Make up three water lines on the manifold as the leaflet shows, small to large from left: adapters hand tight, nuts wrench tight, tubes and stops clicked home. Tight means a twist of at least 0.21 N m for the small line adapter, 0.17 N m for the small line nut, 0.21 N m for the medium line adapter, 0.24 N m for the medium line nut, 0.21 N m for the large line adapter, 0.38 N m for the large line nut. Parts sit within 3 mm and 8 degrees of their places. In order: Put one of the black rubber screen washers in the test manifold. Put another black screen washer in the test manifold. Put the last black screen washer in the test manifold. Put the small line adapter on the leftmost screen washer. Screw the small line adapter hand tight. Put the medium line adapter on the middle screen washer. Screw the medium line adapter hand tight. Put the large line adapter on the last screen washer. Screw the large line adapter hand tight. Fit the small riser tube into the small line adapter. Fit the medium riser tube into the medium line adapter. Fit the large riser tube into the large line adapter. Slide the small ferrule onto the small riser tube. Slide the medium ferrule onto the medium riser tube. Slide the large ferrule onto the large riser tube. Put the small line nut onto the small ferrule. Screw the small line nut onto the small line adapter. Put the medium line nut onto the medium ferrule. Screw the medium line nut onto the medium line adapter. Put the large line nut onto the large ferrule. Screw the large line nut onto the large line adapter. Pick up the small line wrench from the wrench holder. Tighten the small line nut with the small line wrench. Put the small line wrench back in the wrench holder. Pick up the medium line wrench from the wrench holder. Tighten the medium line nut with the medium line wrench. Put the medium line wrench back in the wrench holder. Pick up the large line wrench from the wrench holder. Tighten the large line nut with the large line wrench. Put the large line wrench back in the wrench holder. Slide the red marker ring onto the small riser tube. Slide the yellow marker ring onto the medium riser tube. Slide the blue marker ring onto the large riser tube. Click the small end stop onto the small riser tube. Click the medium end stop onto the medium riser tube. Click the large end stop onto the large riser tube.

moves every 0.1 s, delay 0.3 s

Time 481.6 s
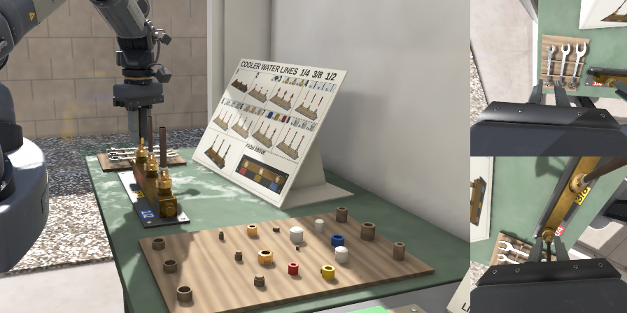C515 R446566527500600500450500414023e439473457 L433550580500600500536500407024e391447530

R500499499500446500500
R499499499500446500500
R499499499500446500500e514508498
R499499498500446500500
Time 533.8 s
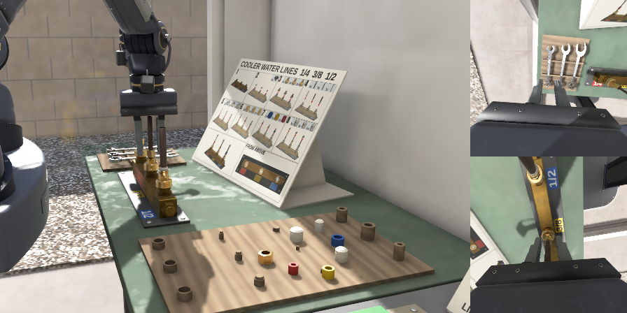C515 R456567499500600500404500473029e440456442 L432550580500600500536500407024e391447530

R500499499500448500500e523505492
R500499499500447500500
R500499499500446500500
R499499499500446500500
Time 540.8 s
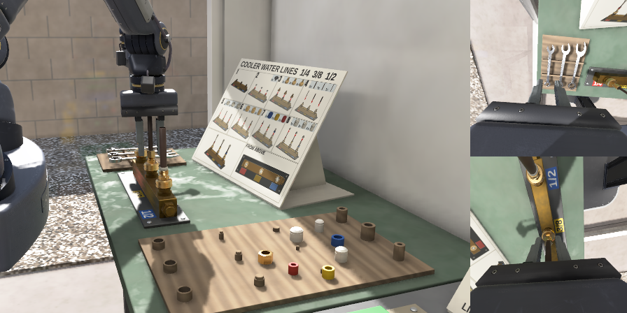C515 R457567499500600500404500474026e441456442 L433550580500600500536500407024e391447530

R500499499500445500500e523506491
R500499499500445500500
R500499499500447500500
R499499499500446500500
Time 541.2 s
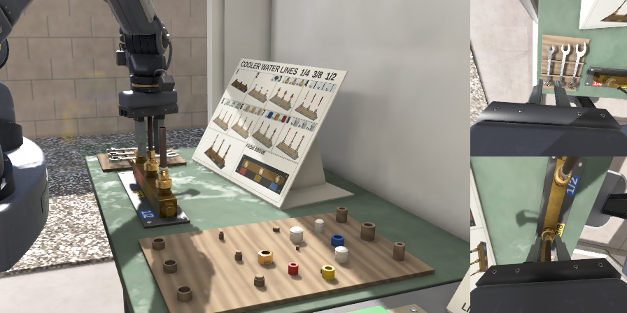C515 R456567499500600500429500430026e446457440 L433550580500600500536500407024e391447530

R499500499500446500500
R499500498500447500500
R499500498500447501500
R499499499500445500500e520513494
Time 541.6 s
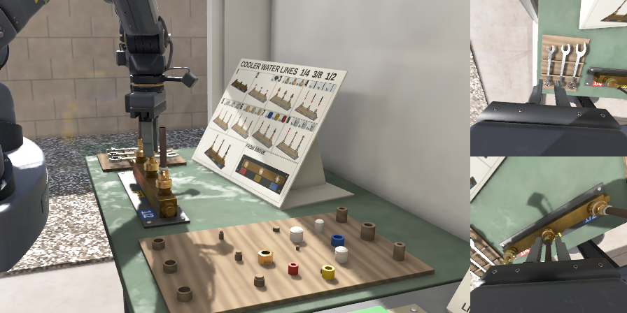C515 R457567499500600500503500400026e455460437 L433550580500600500536500407024e391447530

R500499499500445500500
R500499499500446500500
R500500499500445500500
R499500499500446500500
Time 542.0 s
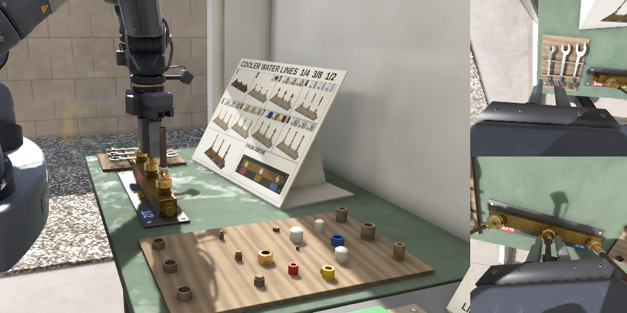C515 R456567499500600500574500432026e462464435 L433550580500600500536500407024e391447530

R499499499500445500500
R499499499500446500500
R499500499500446500500e514515496
R500500499500447500500
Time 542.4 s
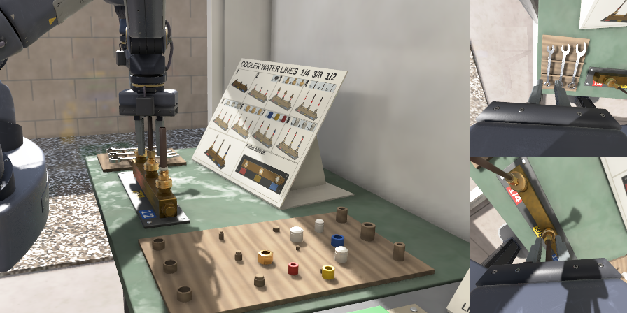C515 R457567499500600500600500506026e469468433 L433550580500600500536500407024e391447530

R500500498500447500500
R499499499501446500500
R499499499501446500500
R500499498500446500500e510515497
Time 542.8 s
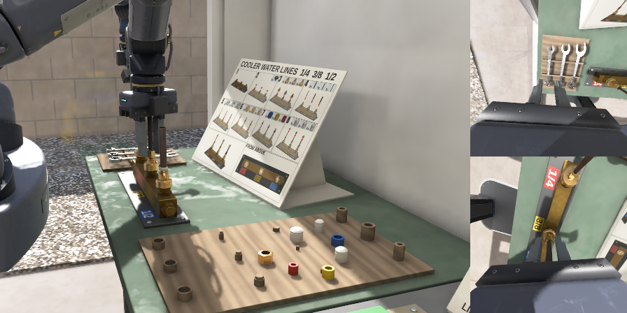C515 R457567499500600499564500576026e474474431 L433550580500600500536500407024e391447530

R500499499500445500500
R500500499500447500500
R499500499500450500500
R499499499500468500500
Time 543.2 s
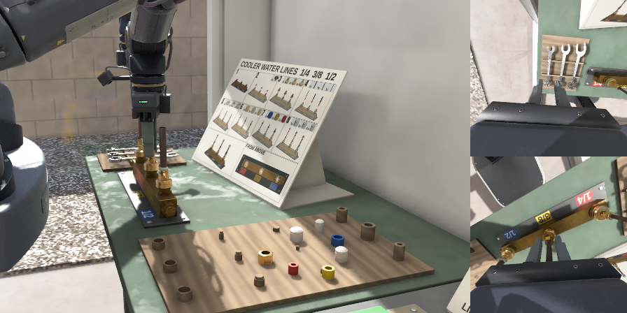C515 R456567499500600500489500599026e478479429 L433550580500600500536500407024e391447530

hold
R499499499501498500500
hold
hold
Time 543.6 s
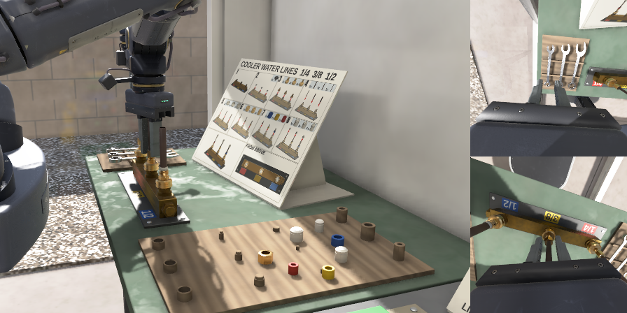C515 R457567499500600499430500572026e480483429 L433550580500600500536500407024e391447530

R500499499500500500497
R500499499500500500496
R499500499500500500508
hold
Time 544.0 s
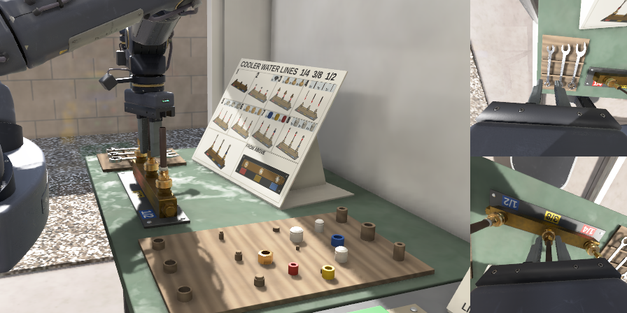C515 R456567499500600500429500570026e480483429 L433550580500600500536500407024e391447530

R499499499500500499497
hold
hold
R500500498500500500497
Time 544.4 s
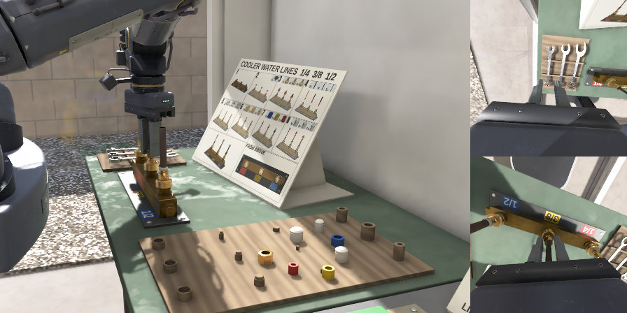C515 R456567499500600500429500570022e480483429 L433550580500600500536500407024e391447530

hold
R500499499500500500497
hold
hold
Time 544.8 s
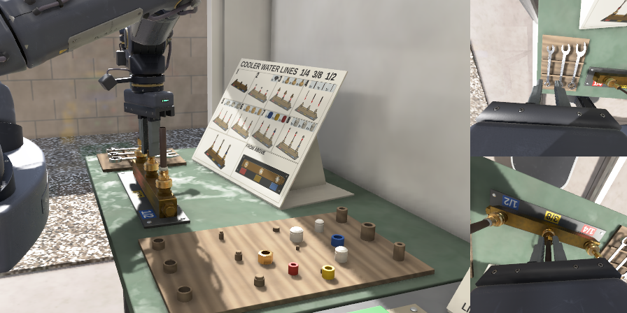C515 R456567499500600500429500570016e480483429 L433550580500600500536500407024e391447530

R500499499500504500500
R500499499500522500500e500499500
R500499499500541500500
R500499499500550500500
R500499499500551500500
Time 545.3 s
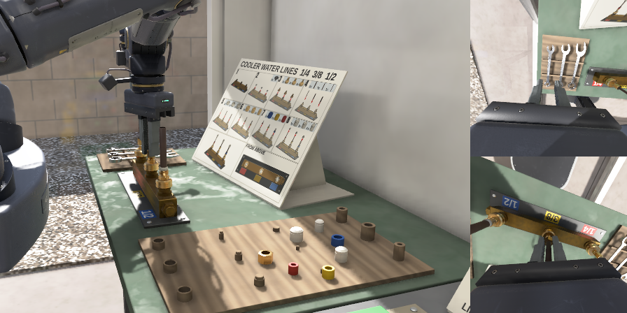C515 R456567499500600500430500572016e480483429 L433550580500600500536500407024e391447530

R500499499500553499500e492489502
R500499498500552499500
R500499498500551500500
R500499498500552500500
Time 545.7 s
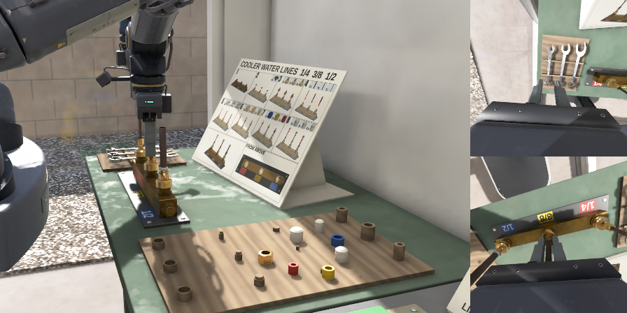C515 R456567499499600500490500600016e478479430 L433550580500600500536500407024e391447531

R500499498500553500500e491490504
R500499498499552500500
R499499498499552500500
R499499497500551499500
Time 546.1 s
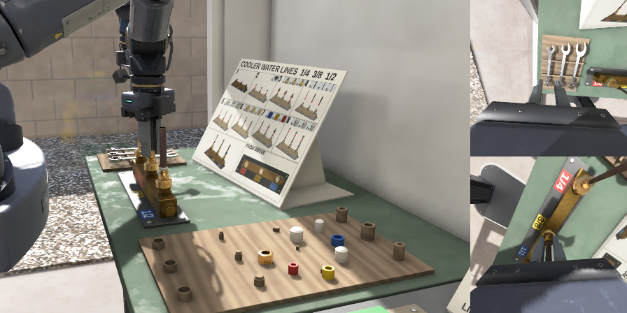C515 R456567500500600500562500579016e474474431 L433550580500600500536500407024e391447530

R499499497500552499500
R499499497499552500500e489492505
R499499497499551501500
R499499497500551500500
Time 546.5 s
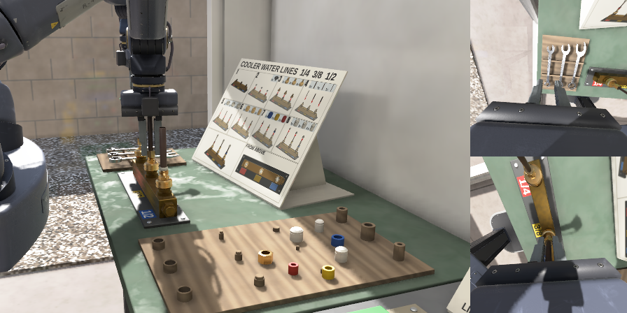C515 R457567500500600500599500513016e469469432 L433550580500600500536500407024e391447530

R499499498500551500500
R498499498500552500500
R498499498499553500500
R498499498499552500500e486494506
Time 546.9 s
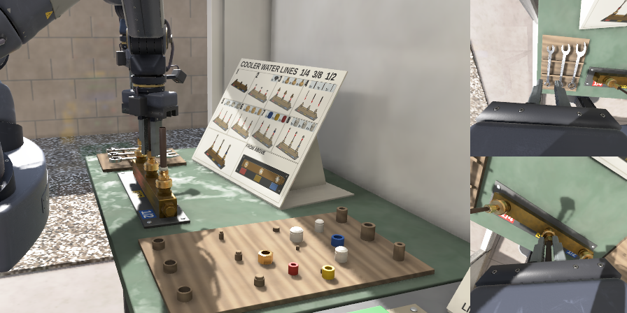C515 R457567500500600500580500440016e464464434 L433550580500600500536500407024e391447530

R498499498500552500500
R498499498500552500500
R498500498500552500500
R498500498500550500500
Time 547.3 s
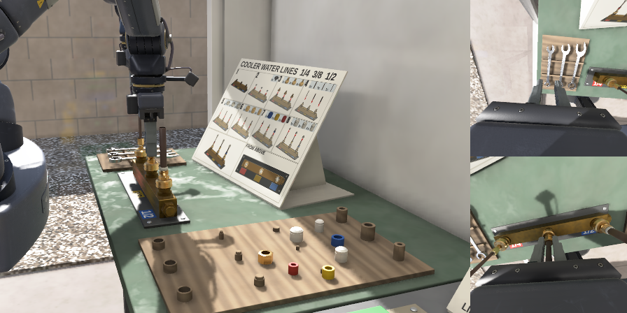C515 R457567499500600500516500401016e457461437 L433550580500600500536500407024e391447530

R498499498500542500500
R498499499500535500500
R498499499500532500500
R499499499500531500500
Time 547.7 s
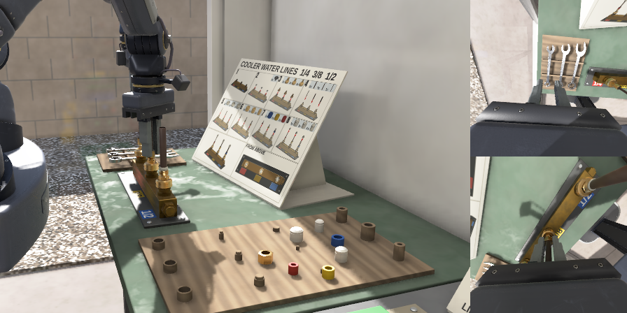C515 R457567499500600500443500418016e449458439 L433550580500600500536500407024e391447530

R499499499500531500496e492499504
R499499498500529500508
R499499498500518500508
R499500498500506500500
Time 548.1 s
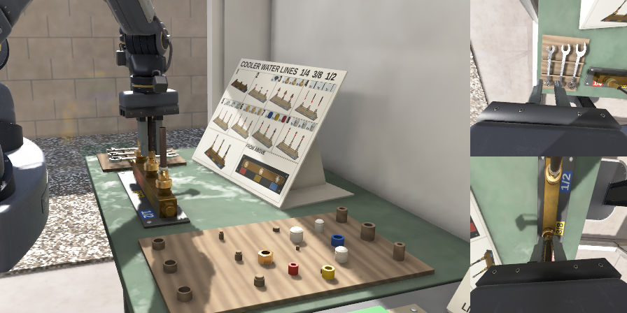C515 R457567499500600500411500454017e444457442 L433550580500600500536500407024e391447530

hold
hold
hold
hold
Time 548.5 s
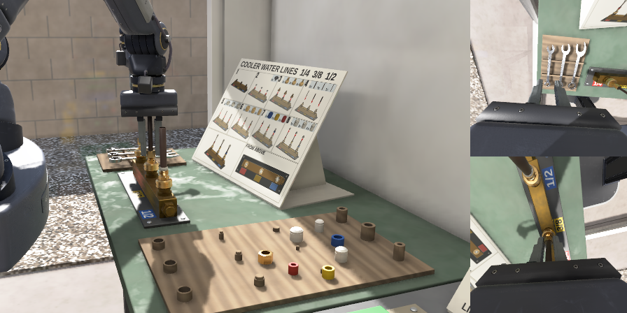C515 R457567499500600500402500480018e441456442 L433550580500600500536500407024e391447530

R499500499500500500515
R499500499500500500512
hold
hold
hold
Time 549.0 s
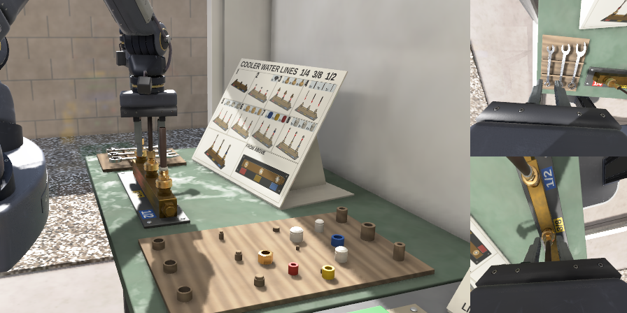C515 R456567499500600500402500480033e441456442 L433550580500600500536500407024e391447530

hold
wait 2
R499490498500497500500
R499480498500494500500
R500465499501490500500
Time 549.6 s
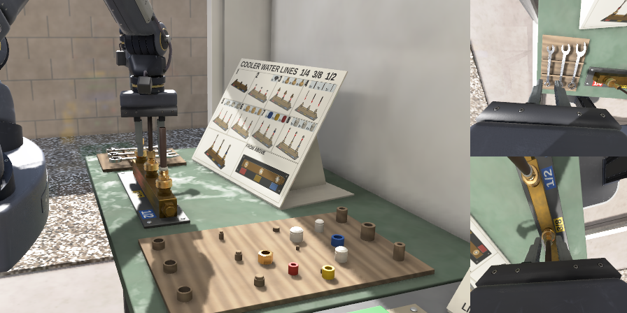C515 R457567499500600500402500480030e441456443 L433550580500600500536500407024e391447530

R500454499500486500500
R500446499500483500500
R499446498500482500503
R502452494500482500500
